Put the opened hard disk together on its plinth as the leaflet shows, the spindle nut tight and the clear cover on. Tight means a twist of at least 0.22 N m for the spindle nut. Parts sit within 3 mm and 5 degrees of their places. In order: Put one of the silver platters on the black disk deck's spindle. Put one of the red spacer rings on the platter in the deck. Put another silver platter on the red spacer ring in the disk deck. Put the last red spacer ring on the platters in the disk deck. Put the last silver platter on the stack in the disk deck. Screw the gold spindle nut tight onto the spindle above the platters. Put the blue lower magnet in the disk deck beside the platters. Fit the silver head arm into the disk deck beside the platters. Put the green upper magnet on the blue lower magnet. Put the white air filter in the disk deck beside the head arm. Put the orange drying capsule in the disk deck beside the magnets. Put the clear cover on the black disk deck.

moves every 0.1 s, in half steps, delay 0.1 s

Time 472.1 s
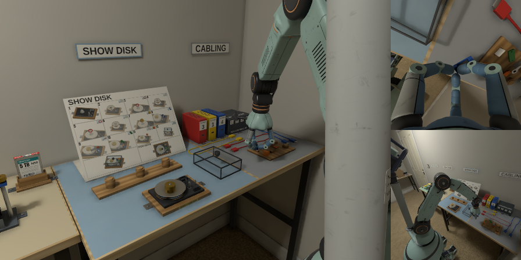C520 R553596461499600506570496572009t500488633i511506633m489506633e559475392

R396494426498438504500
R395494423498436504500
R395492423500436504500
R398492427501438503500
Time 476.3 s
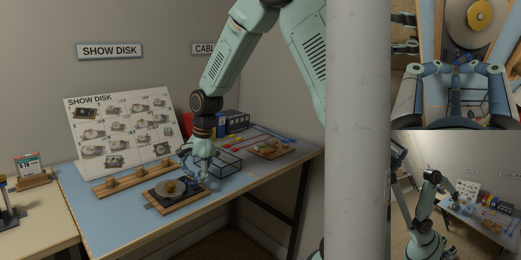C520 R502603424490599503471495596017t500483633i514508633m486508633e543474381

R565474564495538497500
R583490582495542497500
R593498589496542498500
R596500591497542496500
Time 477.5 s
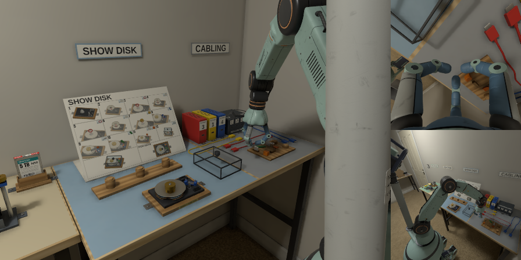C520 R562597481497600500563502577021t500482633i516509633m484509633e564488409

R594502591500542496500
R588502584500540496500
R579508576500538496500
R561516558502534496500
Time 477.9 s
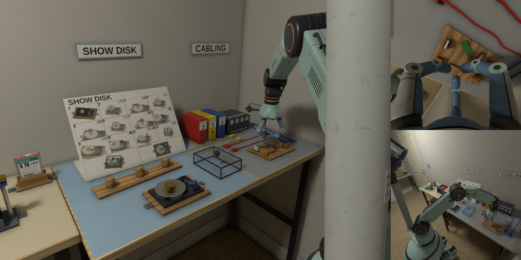C520 R580597498499600499582501557021t500482633i516509633m484509633e572498418

R536524537502524496500
R516524517501514498500
R505516504
R500506500503502499500
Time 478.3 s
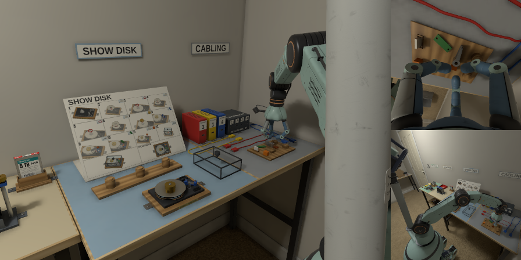C520 R587602505500600499590500543021t500482633i516509633m484509633e576509425

hold
R497498501500500500500
hold
hold
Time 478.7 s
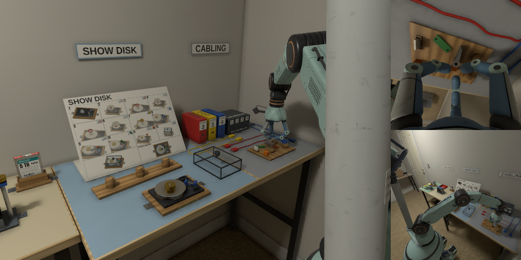C520 R587602505501600500590500543021t500482633i516509633m484509633e576509425

hold
R500510500
R502522501502502501500
R502524501
R501520498
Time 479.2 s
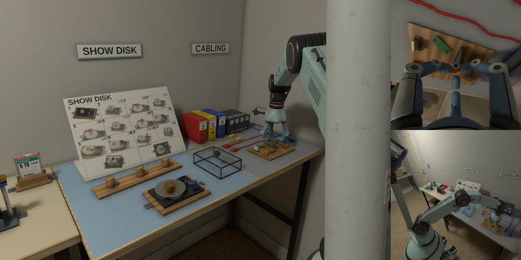C520 R587605505500600500591499542021t500482633i516509633m484509633e576510425

R500518500
R500516500
R500510500
hold
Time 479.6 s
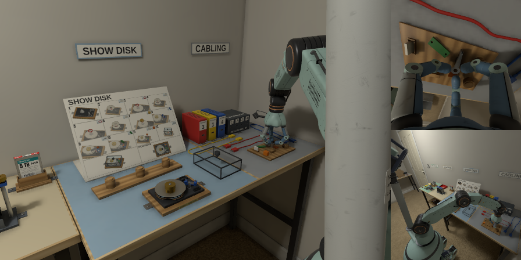C520 R587609505500600501591500542021t500482633i516509633m484509633e577512426

hold
Rt500506500i495497500m505497500
hold
Rt500505500i495497500m505497500
Rt500502498i497498497m503498497
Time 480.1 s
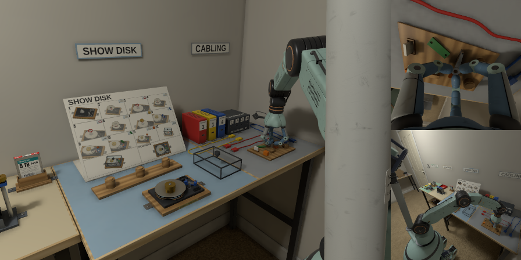C520 R587609505500600501591500542013t500486633i513507633m487507633e577511426

Rt500502497i496498496m504497496
hold
Rt500503498i495498497m504497497
Ri495497496m505497496
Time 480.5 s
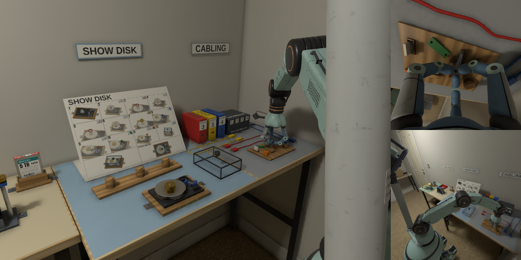C520 R587609505500600501591500542012t500486632i512507632m488507632e577512426

Rt500504498i494497496m506497496
hold
Rt500505497i493496495m507496495
R500494500
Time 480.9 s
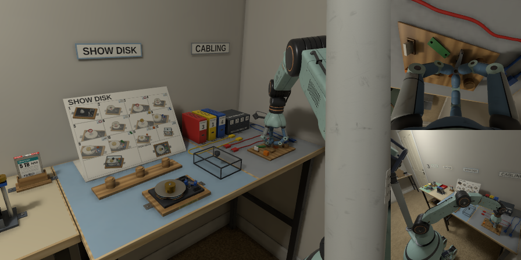C520 R587609505500600501591500542012t500486632i512507632m488507632e577512426

R500484500t500506496i491495494m509495494
R500470500500494500500
R498458499500486500500t500507496i490494493m510494493
R483460485500474500500t500508495i489494492m511494492
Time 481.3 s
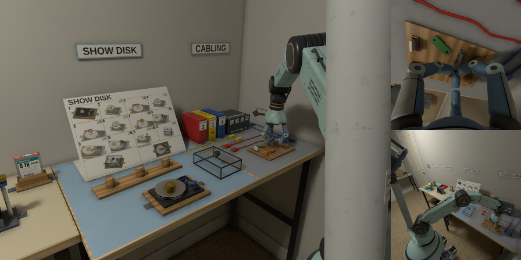C520 R587604505500600501589499545012t500486632i512507632m488507632e577510425

R457468460500458500500
R433478437498446499500i488493491m512493491
R417486423499442497500t500509494i487493490m513492490
R407492416499438497500
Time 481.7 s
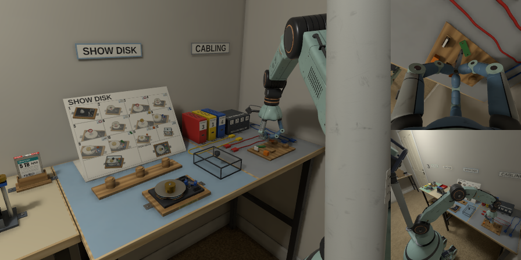C520 R576598495501600501569499572012t500486632i512507632m488507632e572499419

R410494415498438499500t500510493i486492489m514492489
R410494415498438499500t500511493i485492488m514491488
R410494415496438498500t500511492m515491487
R408492414496438498500i484491487
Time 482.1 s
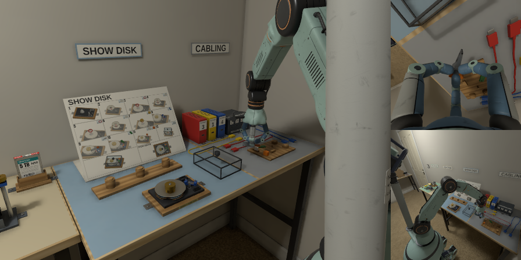C520 R553597473502600502522498597012t500486632i512507632m488507632e559484403

R409492417496440498500t500512491i484491486m516490486
R407494416498438499500i483490485m517490485
R408494414498438499500
R410494415496440498500
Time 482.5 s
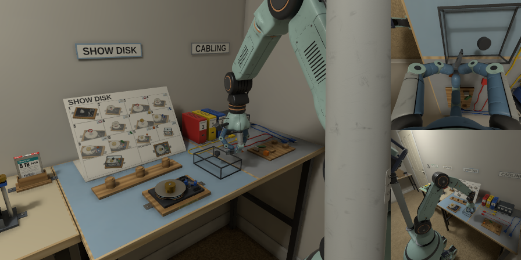C520 R536596457503600502481499598012t500486632i512507632m488507632e554478394

R409494417496438498500
R407494416496436500500
R406494413496438500500
R413496418496440498500
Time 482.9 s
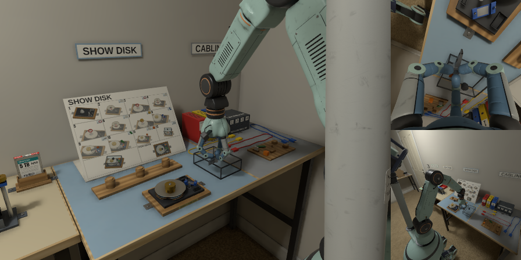C520 R513594436504600502434501575012t500486632i512507632m488507632e546473382

R415498422496442498500
R428506432496450500500
R448518451496464500500t500512492i484491487m516490487
R469526472498480499500t500513491i482490485m517489485
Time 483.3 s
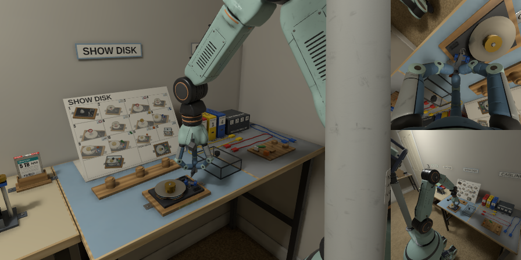C520 R499595422505600502412503548012t500486632i512507632m488507632e542473378

R485530486t500511492i484491487m516490487
R495524496499498502500t500509494i488493490m512492490
hold
hold
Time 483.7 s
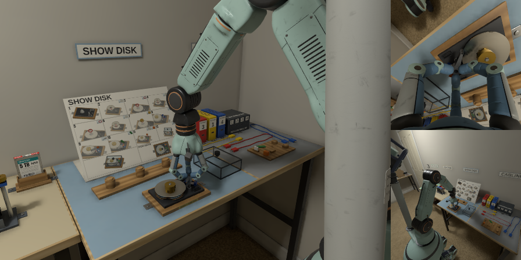C520 R496600419505600502409504542012t500486632i512507632m488507632e538475380

R500500500
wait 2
R500500500500502500500
R500502500501504498500
R500506500501504498500
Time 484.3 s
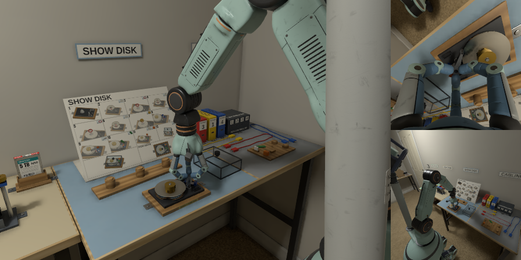C520 R496601419505600502410504544012t500486632i512507632m488507632e538476380

R500510500
R500510500
R500510500
R500510500
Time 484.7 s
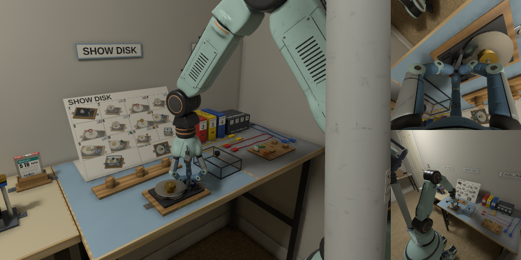C520 R496603419505600502410504544012t500486632i512507632m488507632e537476380

R500512500
R500512500
R500512500
R500512500
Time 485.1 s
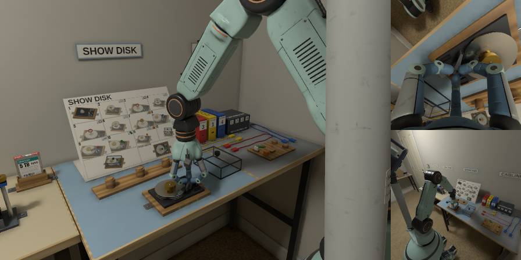C520 R496605419506600502410504544012t500486632i512507632m488507632e536477381

R500510500
hold
R500500500t500510493i487492489m513492489
Ri486492489m514491489
hold
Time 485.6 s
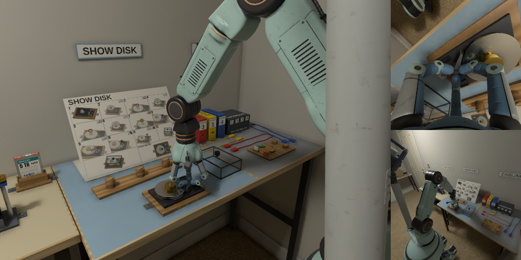C520 R496607419505600502410504544012t500486632i512507632m488507632e535478382

hold
Rm514491488
hold
Rt500509494i488493491m512492490
Rt500504497i495497496m505496496
Rt500499500i501500500m499500500
Rt500497500i502501500m498501500
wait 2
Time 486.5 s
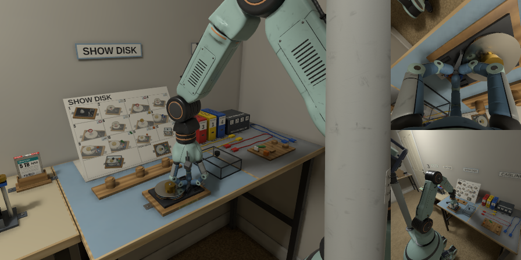C520 R496607419505600502410504544013t500485632i513507632m487507632e535478382

hold
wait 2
Ri501501500
hold
hold
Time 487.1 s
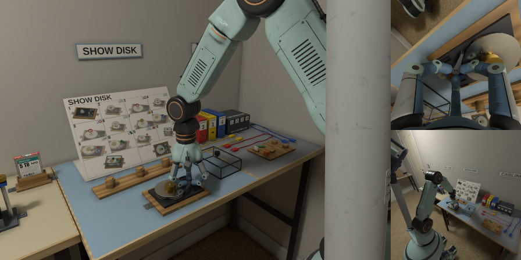C520 R496607419505600502410504544017t500483632i514508632m486508632e535478382

R500482500500498500500
R501464503500496500500t500494500i506504501m494503500
R512446512497488501500t500484502i514508501m486508501
R530440530496478500500m487508501
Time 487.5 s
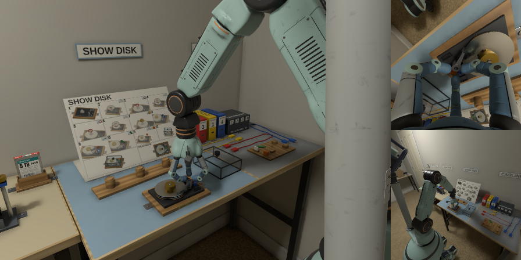C520 R496601420505600502409504542024t500480632i518510633m483509632e537476380

R556460558494470499500t500491500
R578486582494466499500i503502500
R589500596493466501500
R592504595495468502500
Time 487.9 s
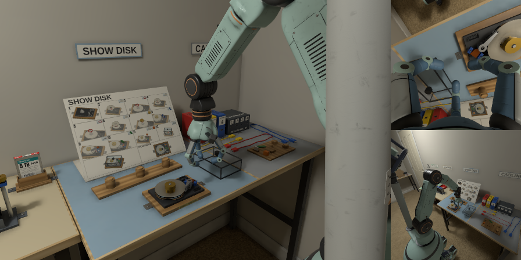C520 R512594437504600497401504516049t500467633i528516633m472516633e546474384

R592504595496468500500
R594504596496468500500
R594506596496468500500
R594506596495468502500
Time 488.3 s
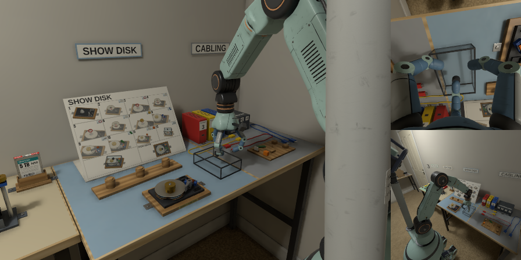C520 R533595457504600494400503492049t500467633i528516633m472516633e551480396

R592504595496468503500
R592504595496466503500
R590506594496466503500
R590506594496468503500
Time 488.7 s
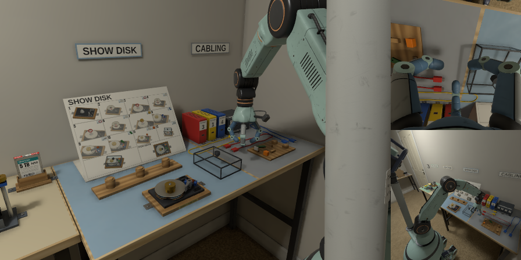C520 R551595476503600491405500470049t500467633i528516633m472516633e557487406

R588506593496468503500
R587510591496468503500
R573526575496470503500
R550542553496474503500
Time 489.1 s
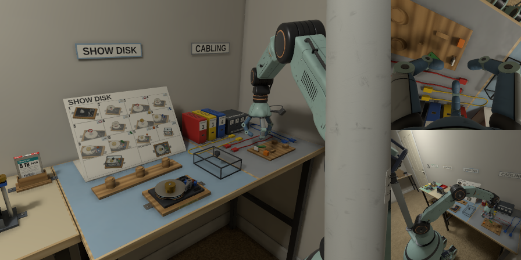C520 R570597495502599488414496449049t500467633i528516633m472516633e567502420

R526544528499480502500
R508534511500488500500
R501518503
R498506499
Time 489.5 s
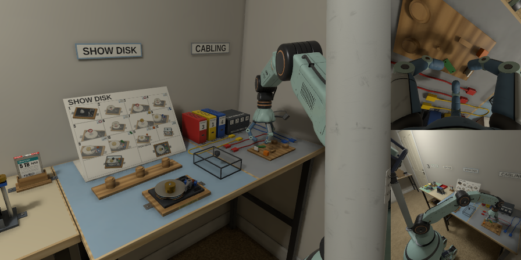C520 R575605501503599486422493438049t500467633i528516633m472516633e571515428

hold
hold
R500500500
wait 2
R500510500499500502500
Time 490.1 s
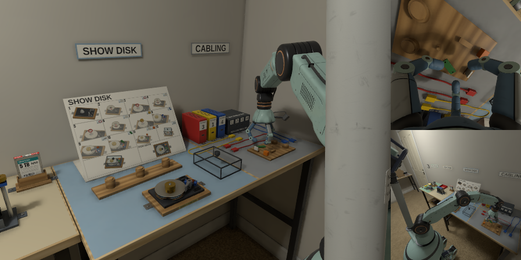C520 R575605501503599487422494438049t500467633i528516633m472516633e571515427

R500520500
R500524500
R498522499
R498520499
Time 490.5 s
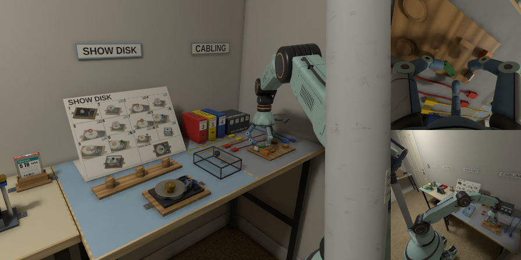C520 R575609501502599486422493438049t500467633i528516633m472516633e571517428

R500516500
hold
R500502500
Rt500505500i496498499m504498499
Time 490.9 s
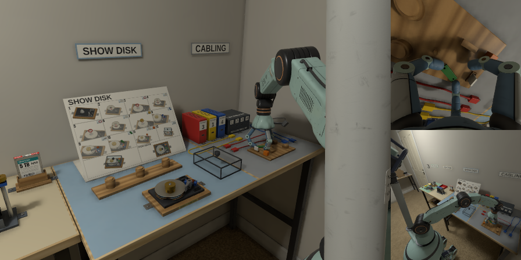C520 R575612501502599486422493438049t500467633i528516633m472516633e571518429

hold
hold
Rt500499500m502498499
Rt500501499i497498498m505496497
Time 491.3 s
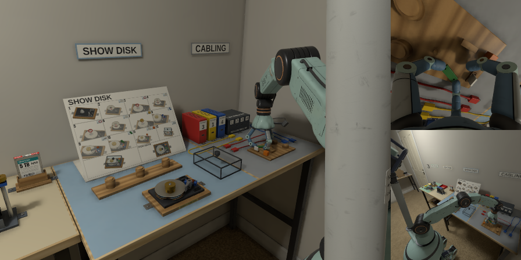C520 R575612501502599486422493438043t500470633i525515632m474516633e571518429

Ri497498498
Rt500503498i497498499m504496498
hold
hold
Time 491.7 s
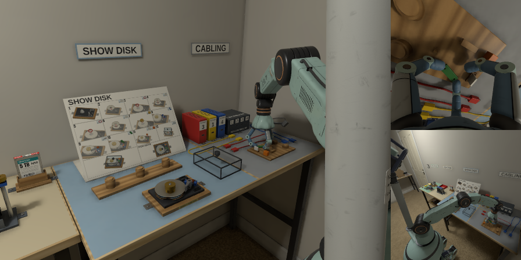C520 R575612501502599486422493438041t500469633i522513631m476516632e571518429

R500484500
R500466500
R498448499
R491440491498504499500
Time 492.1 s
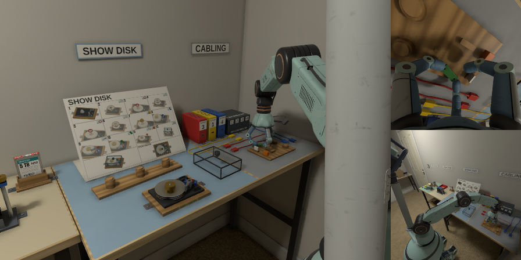C520 R575608501502599486422493438040t500469633i521512631m476516632e571516428

R463448462498508499500m503495498
R433466432500510500500
R416480416500512500500
R411488408500512500500
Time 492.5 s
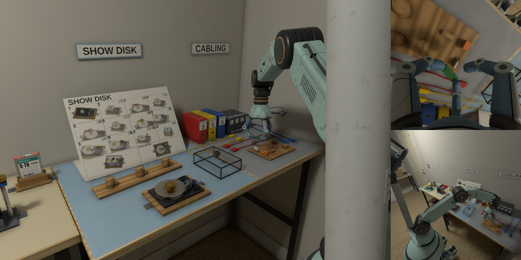C520 R567598493502599486419493442040t500469633i521512631m476516632e566504421

R409492408500512500500
R409492408500512500500m502494498
R411492408497512501500
R411492408497512501500
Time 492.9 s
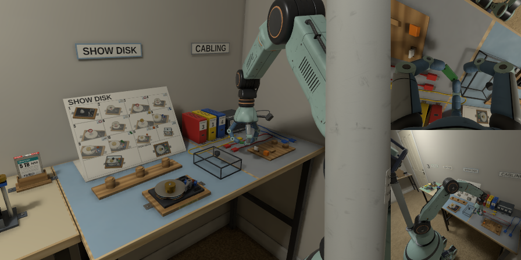C520 R547596473501599487414494450040t500469633i521512631m475515632e557489408

R408494409500512500500
R408494409500512500500
R409492408497510501500
R409492408497510501500
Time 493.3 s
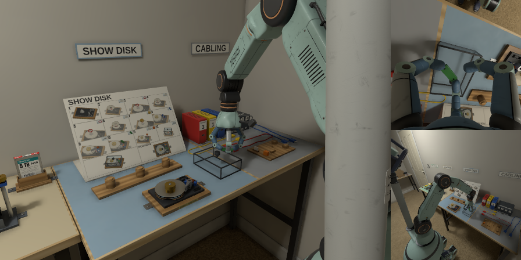C520 R527595453500599487409494458041t500469633i521512631m474515633e550480396

R410492410499512502500
R410494410499512502500
R423502421499512502500
R433512432499510502500
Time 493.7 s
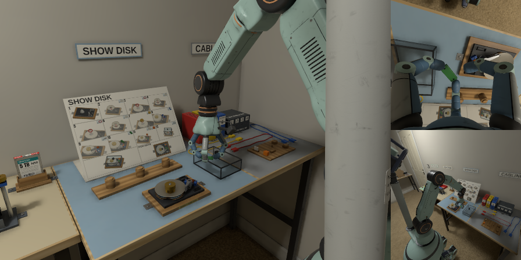C520 R508593432499599487406494466041t500469633i521512631m474515633e545476386

R452528453497506501500
R471542473
R487542489
R495534496
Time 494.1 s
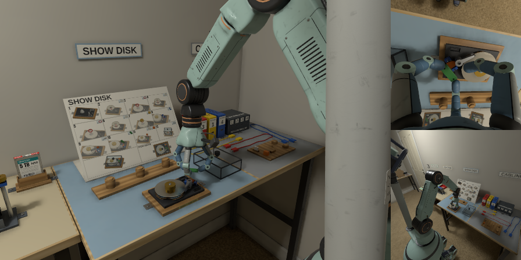C520 R497599421498599486405494471041t500469633i521512631m474515633e539477384

R499518497
R500504500
hold
hold
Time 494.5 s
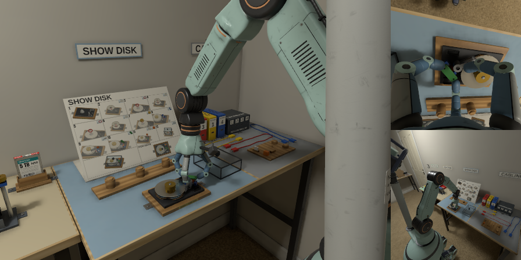C520 R496604421497599486405493471041t500469633i521512631m474515633e538479386

hold
R500502500
R500504500502498501500
R500506500
R501508498
R501510498
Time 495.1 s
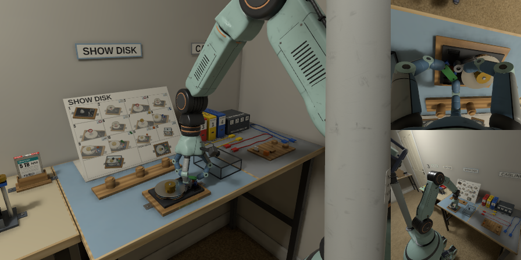C520 R496604421497599487405493470041t500469633i521512631m474515633e537479386

R500510500
R500500500
hold
hold
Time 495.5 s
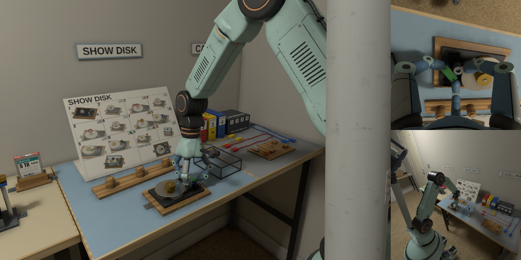C520 R496605421497599487405493470040t500469633i521512630m474515633e537480386

hold
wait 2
R500498500
R500496500
hold
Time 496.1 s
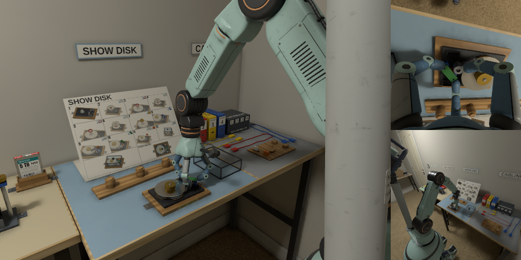C520 R496605421497599487405493470040t500469633i521512631m474515633e537480386

hold
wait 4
R500504500
R500506500500498500500
R500508500
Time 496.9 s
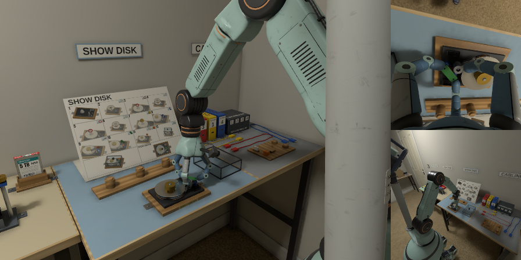C520 R496605421497599487405493470041t500469633i521512631m474515633e537480386

R500508500
R500498500
hold
R500500500
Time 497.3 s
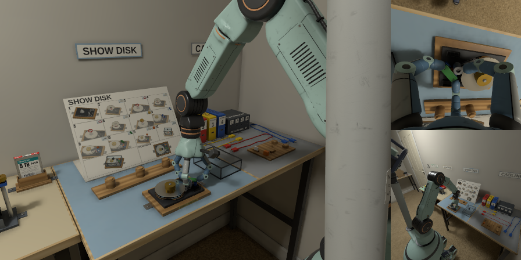C520 R496606421497599486405493469040t500469633i520512630m474515633e537480386

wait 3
R500500500
R500498500
hold
R500498500
hold
hold
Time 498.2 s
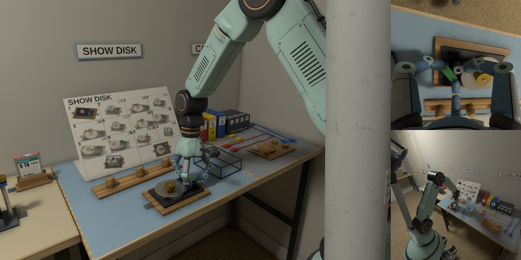C520 R496605421497599487405493469040t500469633i521512631m474515633e537479386

hold
R500502500
R500504500
R500506500
R500508500
hold
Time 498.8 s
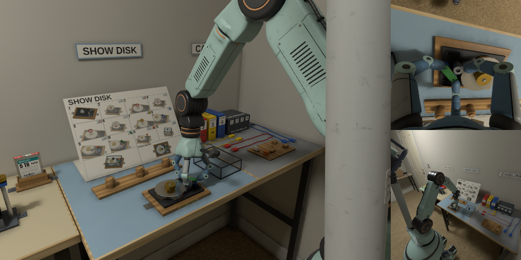C520 R496606421497599487405493469040t500469633i520512630m474515633e537480386

R500498500
R500498500
hold
hold
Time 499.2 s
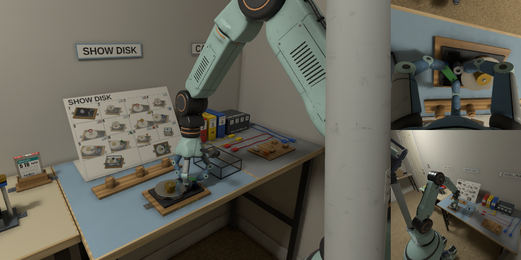C520 R496605420497599487405493469040t500469633i520512630m474515633e537480386

hold
hold
R500500500
R500498500
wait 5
R500502500
R500506500
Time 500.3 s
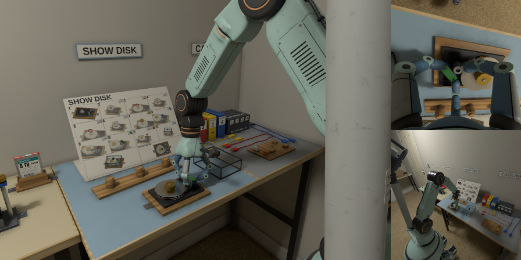C520 R496605420497599487405493469041t500469633i521512631m474515633e537479386

R500508500
hold
R500500500
hold
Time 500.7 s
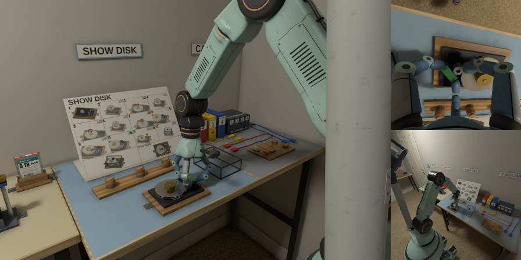C520 R496606420497599487405493469040t500469633i520512629m474515633e537480386

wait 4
R500498500
hold
R500498500
hold
hold
